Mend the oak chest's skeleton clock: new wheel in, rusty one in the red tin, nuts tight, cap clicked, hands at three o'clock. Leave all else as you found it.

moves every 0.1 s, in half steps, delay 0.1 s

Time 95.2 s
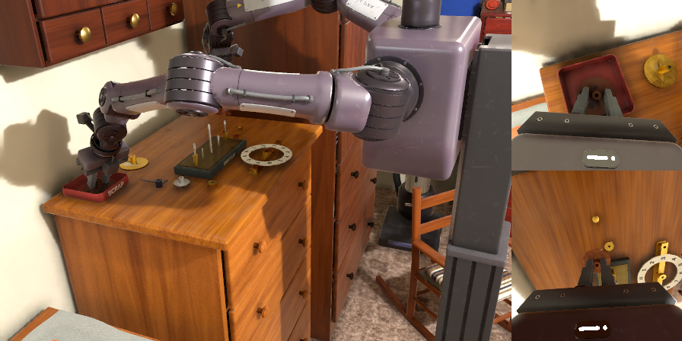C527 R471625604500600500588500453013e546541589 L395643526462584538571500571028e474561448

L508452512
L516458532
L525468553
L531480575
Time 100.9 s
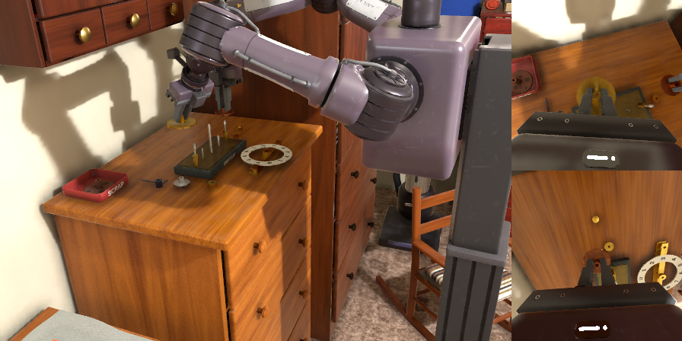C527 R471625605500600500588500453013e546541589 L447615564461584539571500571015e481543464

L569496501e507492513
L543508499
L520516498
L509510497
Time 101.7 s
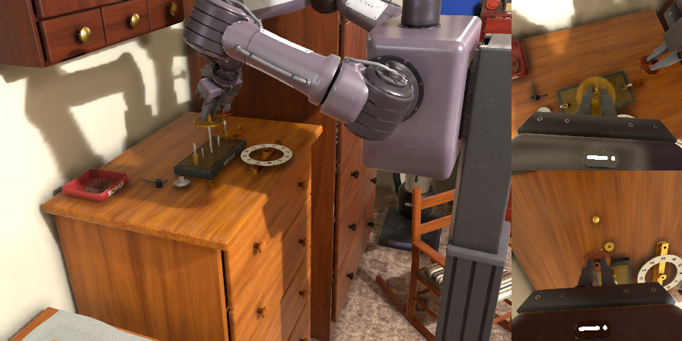C527 R471625605500600500588500453013e546541589 L462616565461584539571500571015e483541466

hold
hold
L499498499
hold
hold
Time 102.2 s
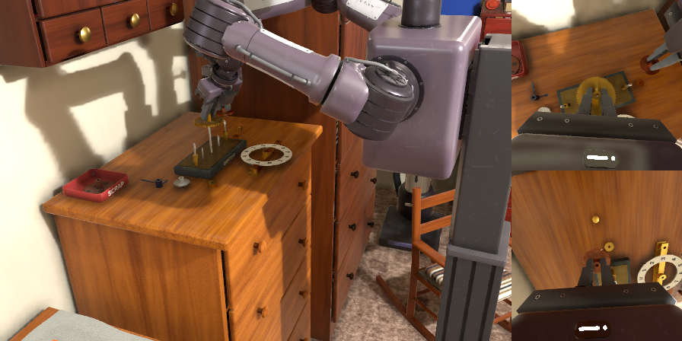C527 R471625605500600500588500453013e546541589 L462616565461584539571500571015e482541466

hold
L503498497
L503502497
L503506497
L501508499
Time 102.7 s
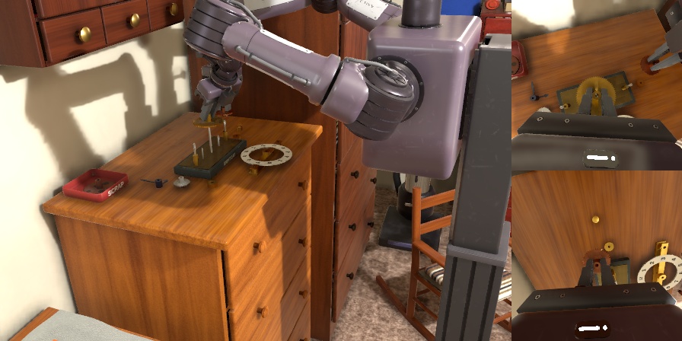C527 R471625605500600500588500453013e546541589 L462617565461584539571500571015e482541466

L501506499
L503506497
L503504497
hold
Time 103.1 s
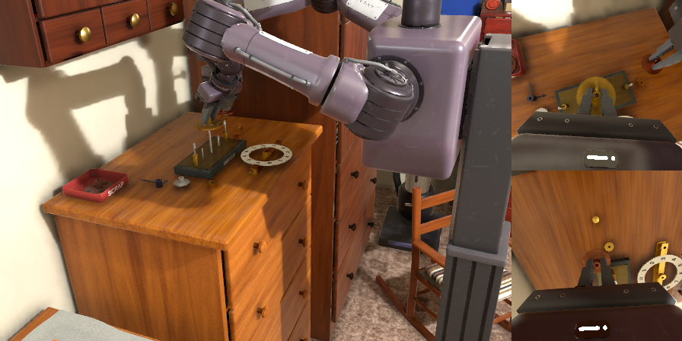C527 R471625605500600500588500453013e546541589 L462619565461584539571500571015e482542466

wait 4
L502496496
hold
hold
L502510496
L502524496
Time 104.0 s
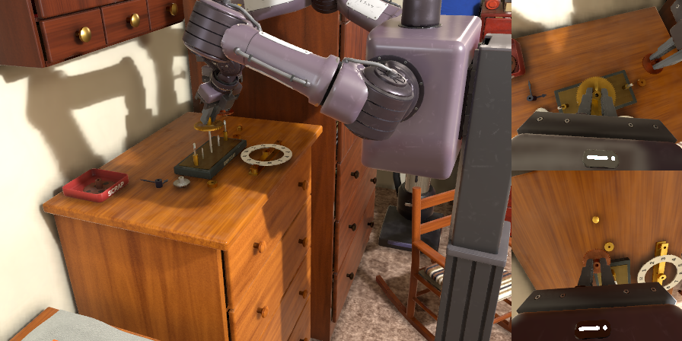C527 R471625605500600500588500453013e546541589 L462619565461584539571500571015e482542467

L503538494
L502542496e495520510
L502544496e497520511
L503544494e495524510
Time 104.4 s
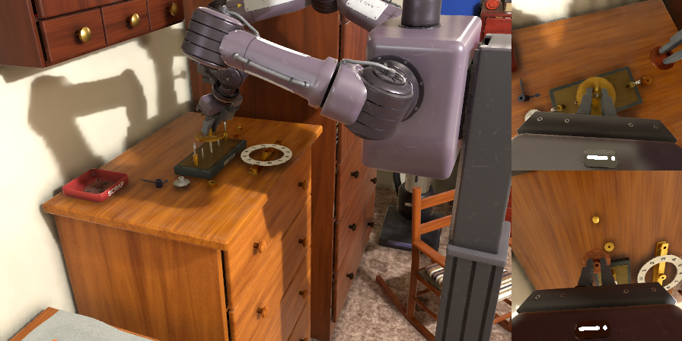C527 R471625605500600500588500453013e546541589 L462628565461584539571500571015e481546468

L503542494e495524510
L502538496
L502526496
L503514494
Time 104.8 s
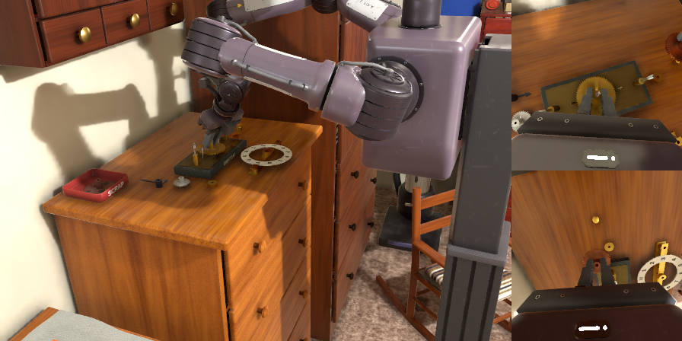C527 R471625605500600500588500453013e546541589 L462637565461584539571500571015e480550469

hold
hold
hold
L502498496500500500513
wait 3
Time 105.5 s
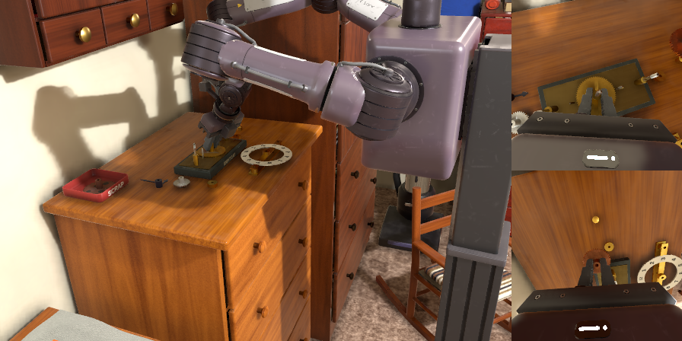C527 R471625605500600500588500453013e546541589 L462638565461584539571500571015e480552470

hold
L502498496
L502490496
L501474499
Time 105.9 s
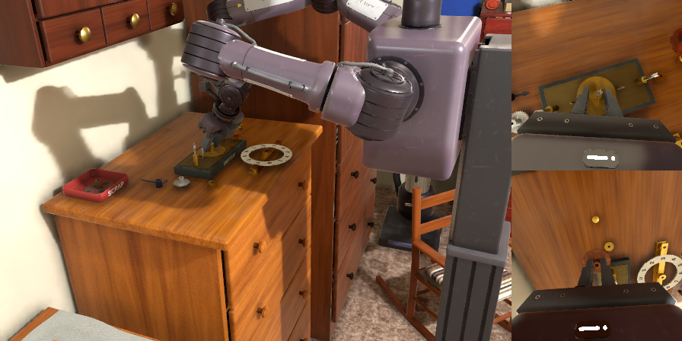C527 R471625605500600500588500453013e546541589 L462638565461584539571500571028e480552469

L501458499
L503448497
L503442497e509472497
L501440499e510470496
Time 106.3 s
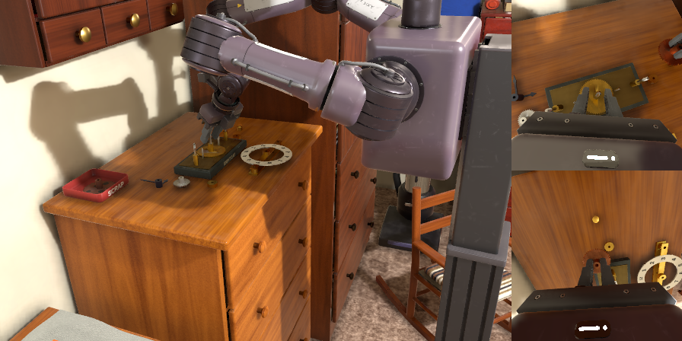C527 R471625605500600500588500453013e546542589 L462630565461584539571500571028e480548468

L502442496499500499500e509474495
L499444493e507478493
L494456481495502494500
L489476461489506488500
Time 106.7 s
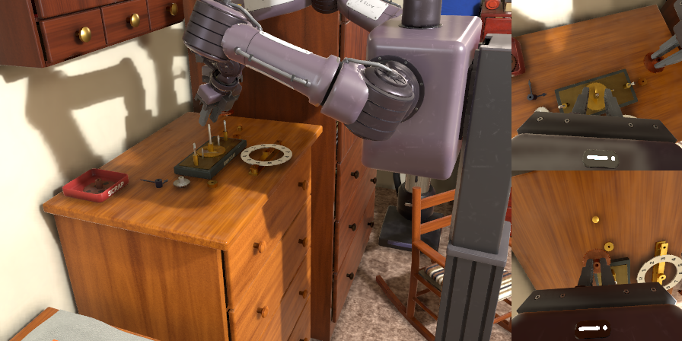C527 R471625605500600500588500453013e546541589 L462618564462584538571500571028e482542466

R502494490 L482496443484510485500
R501486477 L476510430478512482500
R499476457 L470520421475512479500e495502480
R495468436 L472522417474514478500
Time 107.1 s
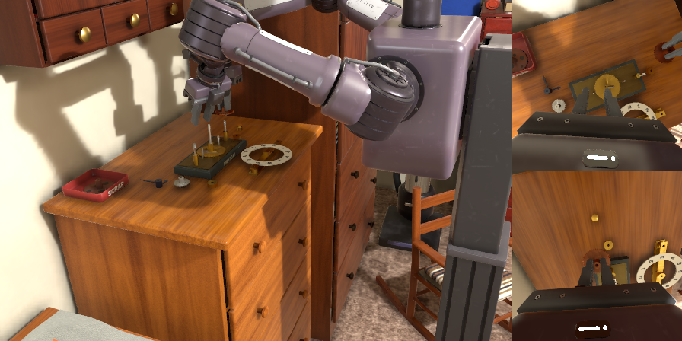C527 R471624603500600500588500453013e546541588 L458616554474592530575500566028e481541459

R493470419 L473522418472514479500
R492482406 L473526418474512481500
R493496413 L474538425475512482500
R495504430 L478554436476510486500
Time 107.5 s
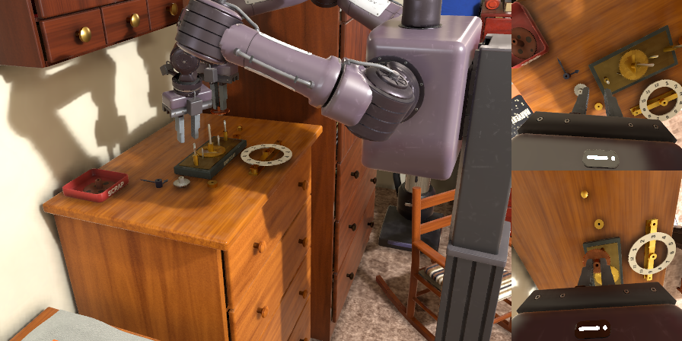C527 R469619586500600500588500453013e545537584 L451622536491599513582500558028e480541457

R497514453 L485556454483506491500e496520525
R499528476 L494546479490504495500
R503536492 L499526493
R504534499 L503510497
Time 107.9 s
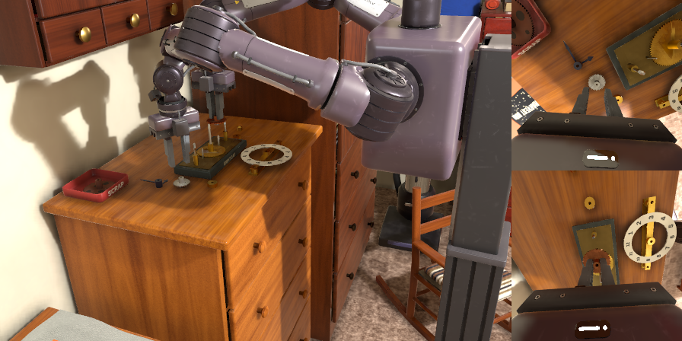C527 R467622575500600500588500453013e543538581 L447633526500600501585500553028e479545460

R504522499
R504510499 L504498499
hold
hold
